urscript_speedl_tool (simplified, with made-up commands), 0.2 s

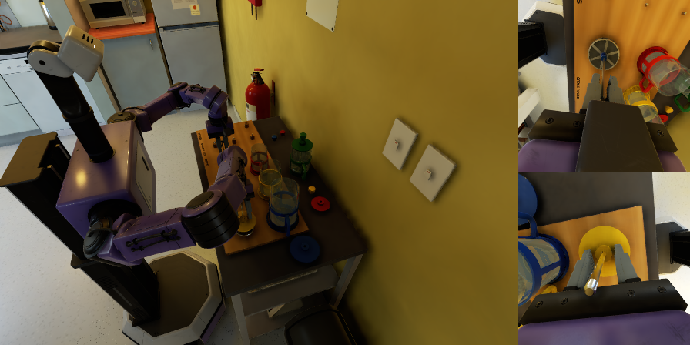R -77 745 547, 10 93 -34, -96 0 -29, 35. L -159 657 809, 0 100 1, 96 0 27, 15. Base. Camera 818, -2 70 71, 100 3 0

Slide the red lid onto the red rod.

right: speedl(in_tool([0.022, -0.004, -0.076, 0.00, 0.00, 0.00]), a=5)
right: rq_move(160)
left: speedl(in_tool([0.000, 0.000, -0.083, 0.00, 0.00, 0.00]), a=5)
left: rq_move(215)
set_base([0.000, 0.000, 0.00])
